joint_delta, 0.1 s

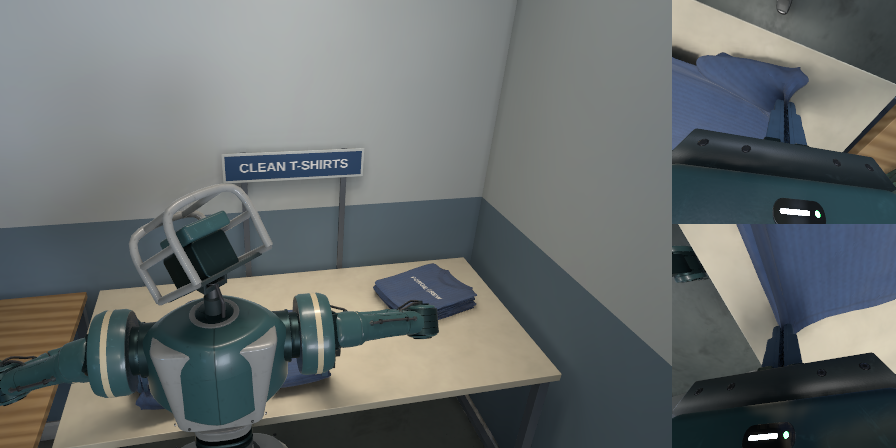R joints 51 70 -86 120 -124 66 -30, 341 -300 878, 10 -1 -99, 99 -5 10, 3. L joints 32 59 -57 126 57 -89 66, 323 238 913, 0 0 -100, -13 99 0, 3. Torso joints 503. Base. Camera -872 -56 2045, 87 -19 -46, -19 -98 3

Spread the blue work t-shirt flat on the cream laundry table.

R502497501495506502495499 L503499501497503498498502 B500500500
